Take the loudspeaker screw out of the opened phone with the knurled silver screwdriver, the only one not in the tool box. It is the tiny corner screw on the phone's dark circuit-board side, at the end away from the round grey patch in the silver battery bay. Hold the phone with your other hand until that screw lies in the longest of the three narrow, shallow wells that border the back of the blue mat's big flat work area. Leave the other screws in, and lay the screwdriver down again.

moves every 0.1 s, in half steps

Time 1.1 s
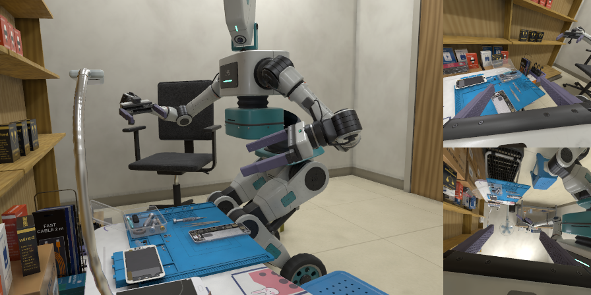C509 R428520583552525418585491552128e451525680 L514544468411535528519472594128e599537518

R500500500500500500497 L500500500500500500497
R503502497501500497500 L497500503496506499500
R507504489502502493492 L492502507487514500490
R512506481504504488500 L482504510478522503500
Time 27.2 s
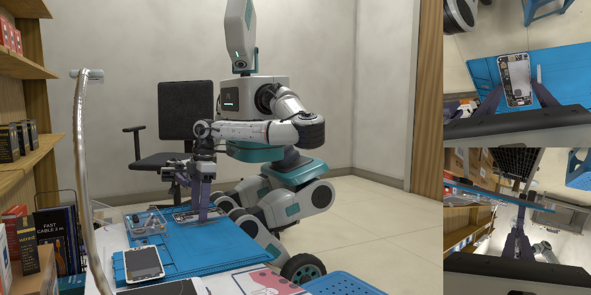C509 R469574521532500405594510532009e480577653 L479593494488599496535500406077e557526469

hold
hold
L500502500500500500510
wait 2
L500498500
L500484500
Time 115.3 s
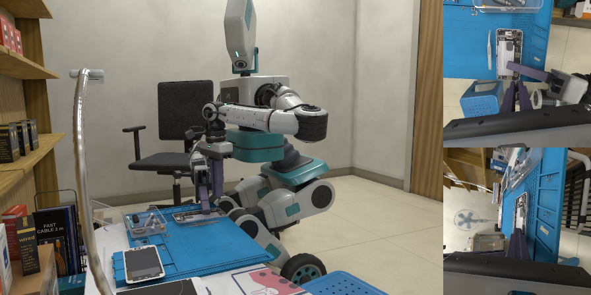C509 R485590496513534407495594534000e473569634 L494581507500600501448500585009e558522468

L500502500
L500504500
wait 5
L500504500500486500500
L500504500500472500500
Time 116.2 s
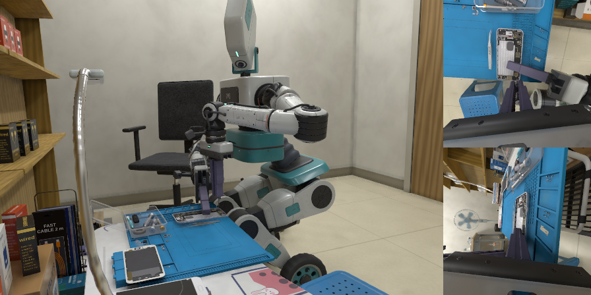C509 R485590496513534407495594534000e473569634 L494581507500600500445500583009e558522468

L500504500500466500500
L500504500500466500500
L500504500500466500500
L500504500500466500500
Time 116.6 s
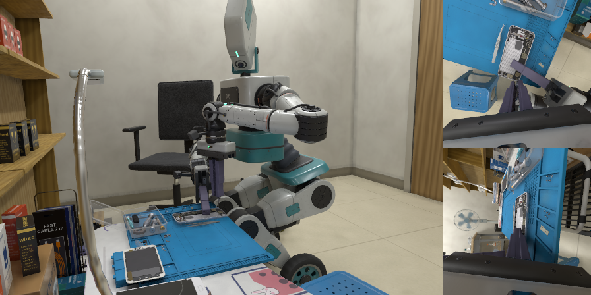C509 R485590496513534407495594534000e473569634 L494581507500600501426500567009e558522468

L498504501500466500500
L498504501500464500500
L500504500500464500500
L500504500500466500500
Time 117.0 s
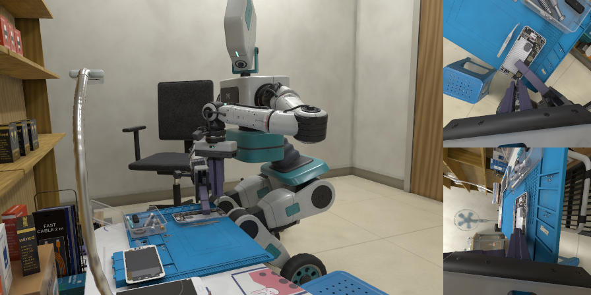C509 R485590496513534407495594534000e473569634 L494581508500600500411500545009e558522468

L500504500500466500500
L498504501500466500500
L498504501500466500500
L497504499500466500500
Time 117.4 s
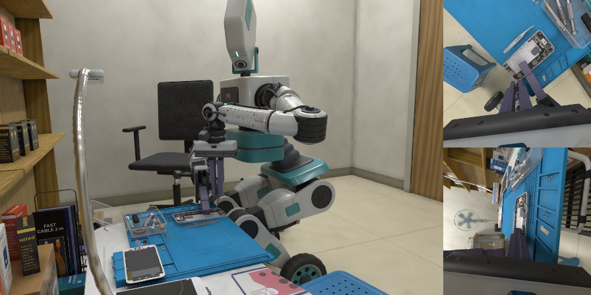C509 R485590496513534407495594534000e473569634 L494581508500600500402500522009e558523468

L499504498500466500500
L500504500500468500500
L500504500500480500500
L500504500500492500500
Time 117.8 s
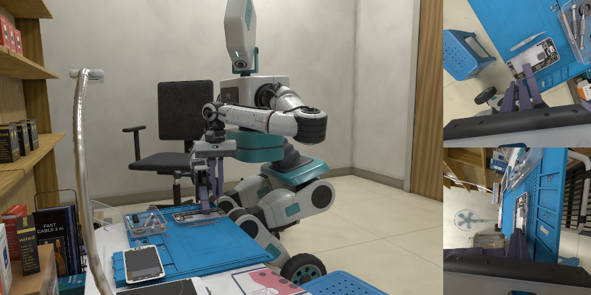C509 R485590496513534407495594534000e473569634 L494581508500600500400500501009e558523468

hold
hold
hold
L500502500
L500498500
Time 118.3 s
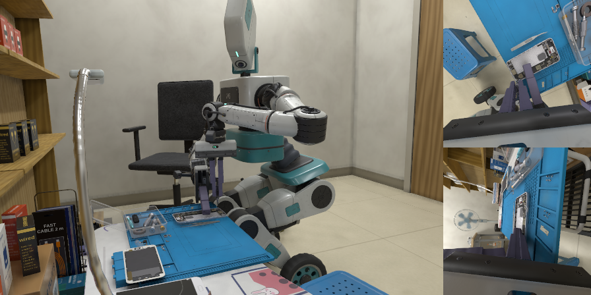C509 R485590496513534407495594534000e473569634 L494581508500600500400500500009e558523468

L500496500500504500500
L497496499500528500500
L497496499500554500500
L500498500501566502500
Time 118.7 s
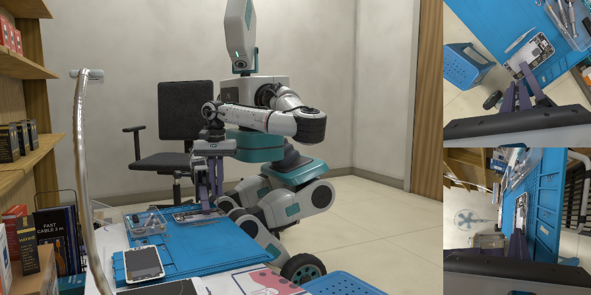C509 R485590496513534407495594534000e473569634 L494580507500600500404500527009e557523468

L500498500501568502500
L502500499500568500500
L500500500500566500500
L500500500500566500500
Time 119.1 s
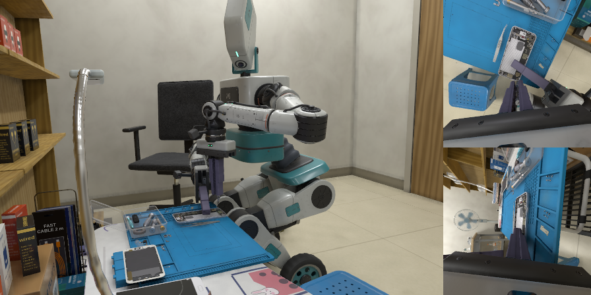C509 R485590496513534407495594534000e473569634 L494580507500600500429500571009e558522468

L500500500500562500500
L500502500500540500500
hold
hold
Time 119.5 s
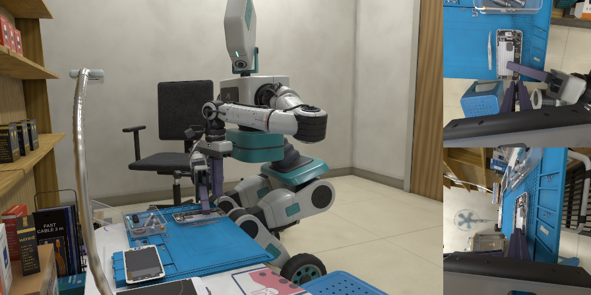C509 R485590496513534407495594534000e473569634 L494580507500600500448500585009e558522468

hold
L500496500
hold
hold
L500502500
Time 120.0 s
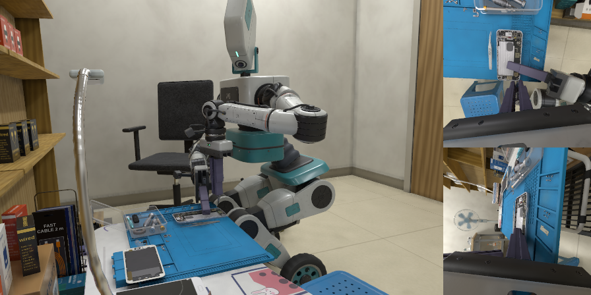C509 R485590496513534407495594534000e473569634 L494579507500600500448500585009e558522468

L500504500
L500504500
L500504500
L500504500
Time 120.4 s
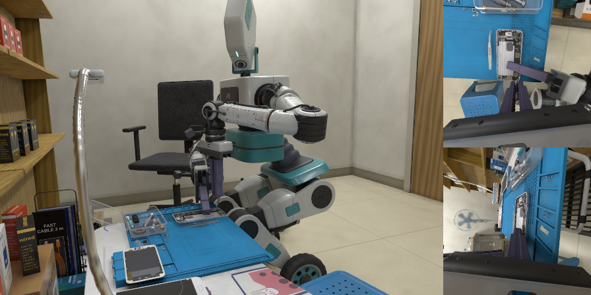C509 R485590496513534407495594534000e473569634 L494580507500600500448500585009e558522468

L500504500
hold
hold
hold
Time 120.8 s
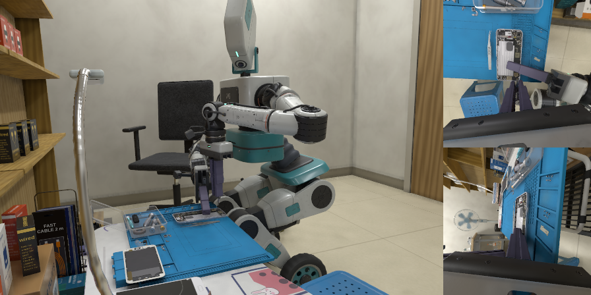C509 R485590496513534407495594534000e473569634 L494581508500600500448500585009e558522468

hold
hold
hold
hold
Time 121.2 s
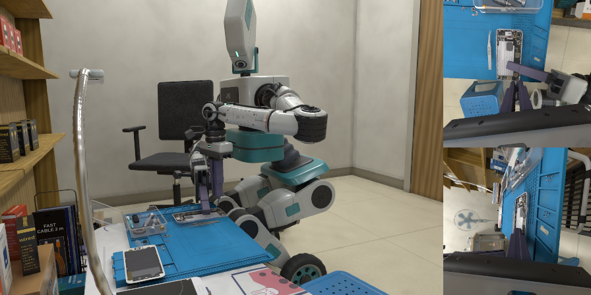C509 R485590496513534407495594534000e473569634 L494581507500600500448500585009e558522468

hold
hold
hold
hold
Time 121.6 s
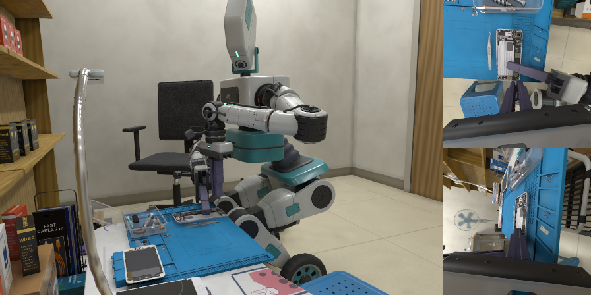C509 R485590496513534407495594534000e473569634 L494580507500600500448500585009e558522468

L500498500
L500494500
L500492500
L500494500
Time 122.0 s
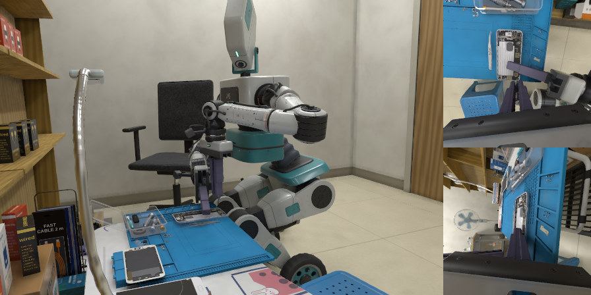C509 R485590496513534407495594534000e473569634 L494579507500600500448500585009e558522468

hold
L500502500
L500504500
L500506500
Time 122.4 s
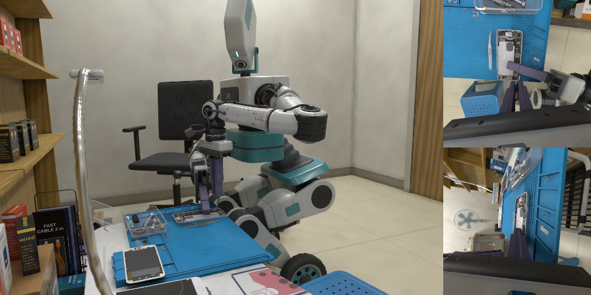C509 R485590496513534407495594534000e473569634 L494579507500600500448500585009e558522468

hold
L500504500
L500504500
hold
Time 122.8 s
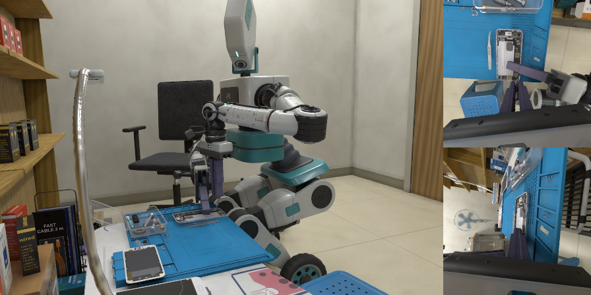C509 R485590496513534407495594534000e473569634 L494580508500600500448500585009e558522468

hold
hold
hold
hold
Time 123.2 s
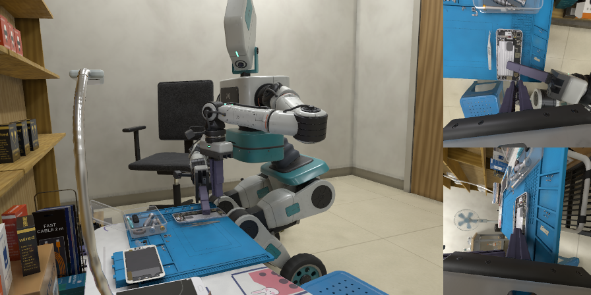C509 R485590496513534407495594534000e473569634 L494580508500600500448500585009e558522468

hold
hold
hold
hold
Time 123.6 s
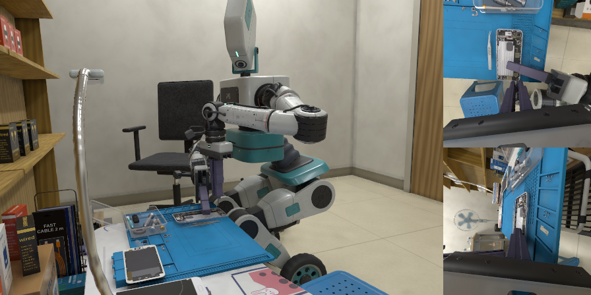C509 R485590496513534407495594534000e473569634 L494580507500600500448500585009e558522468

hold
L500498500
L500494500
L499492496
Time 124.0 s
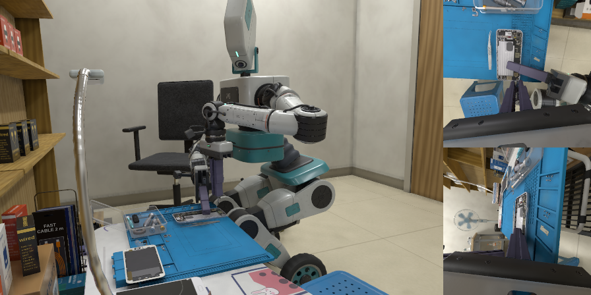C509 R485590496513534407495594534000e473569634 L494580507500600500448500585009e558522468

L497494492
hold
hold
hold
L501502502
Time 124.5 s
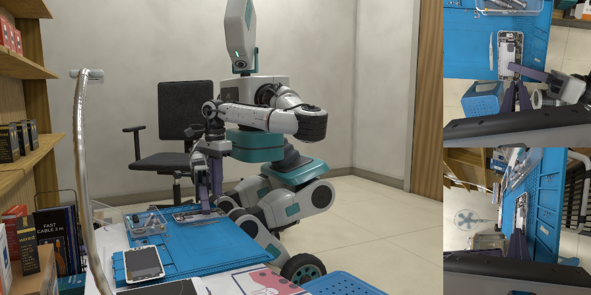C509 R485590496513534407495594534000e473569634 L494579507500600500448500585009e558522468

L501504504
L501504504
L501504504
hold
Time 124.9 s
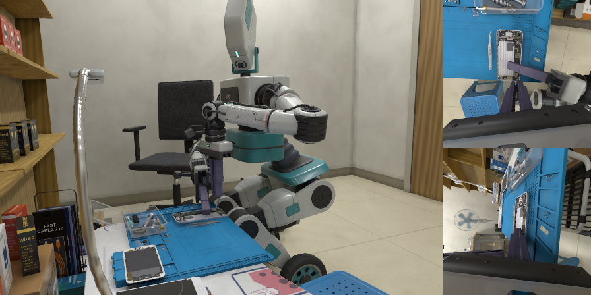C509 R485590496513534407495594534000e473569634 L494580507500600500448500585009e558522468

L503502501
hold
L500502500
hold
L500502500
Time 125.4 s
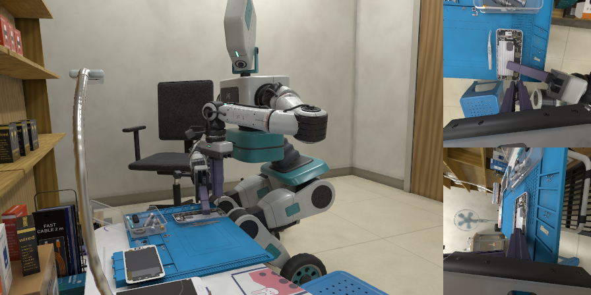C509 R485590496513534407495594534000e473569634 L494580507500600500448500585009e558522468

L500502500
hold
hold
hold
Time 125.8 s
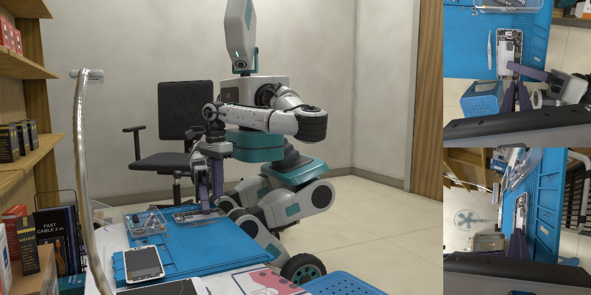C509 R485590496513534407495594534000e473569634 L494581507500600500448500585009e558522468

hold
hold
hold
hold
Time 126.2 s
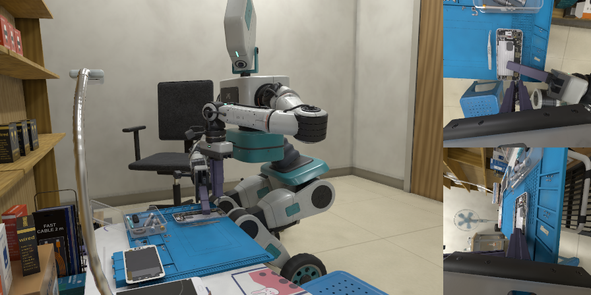C509 R485590496513534407495594534000e473569634 L494581507500600500448500585009e558522468

hold
hold
hold
hold
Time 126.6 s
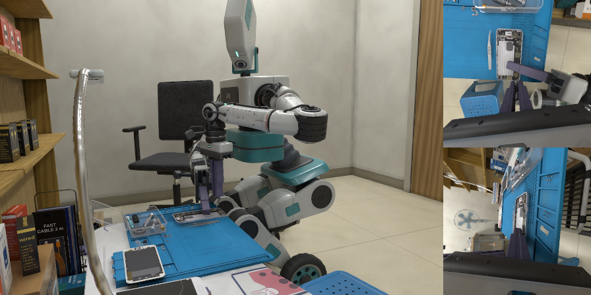C509 R485590496513534407495594534000e473569634 L494581507500600500448500585009e558522468

hold
hold
hold
L500498500
L499494498
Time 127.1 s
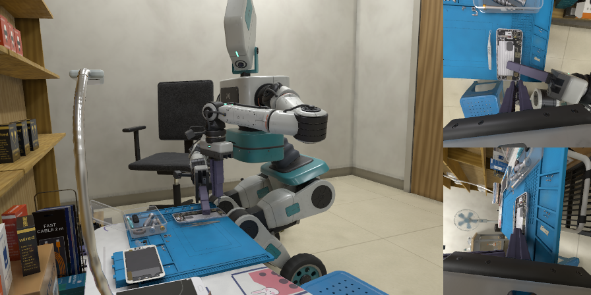C509 R485590496513534407495594534000e473569634 L494580507500600500448500585009e558522468

L497492497
L496494495
L496496495
hold
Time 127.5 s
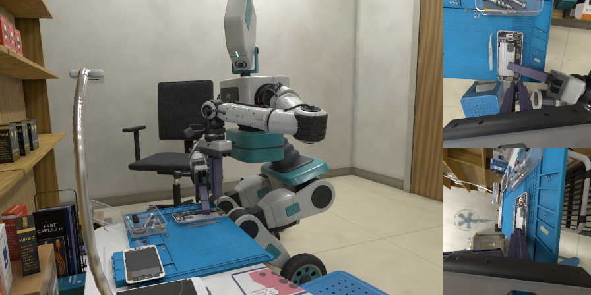C509 R485590496513534407495594534000e473569634 L494579507500600500448500585009e558522468

L501502502
hold
L503504501
L503504501
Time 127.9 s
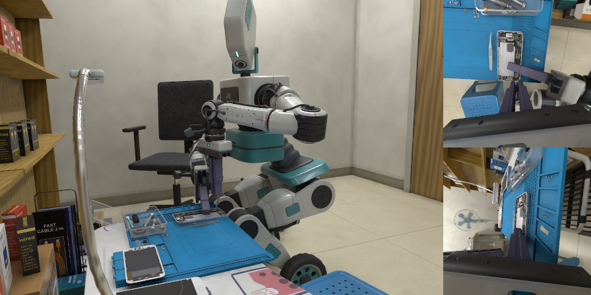C509 R485590496513534407495594534000e473569634 L494579507500600500448500585009e558522468

L503504503
hold
L501502502
L501502502
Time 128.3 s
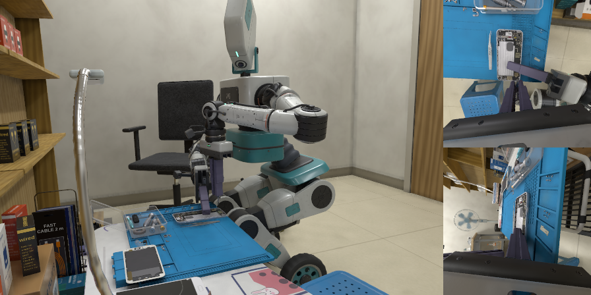C509 R485590496513534407495594534000e473569634 L494580507500600500448500585009e558522468

hold
L500502500
hold
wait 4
L500502500
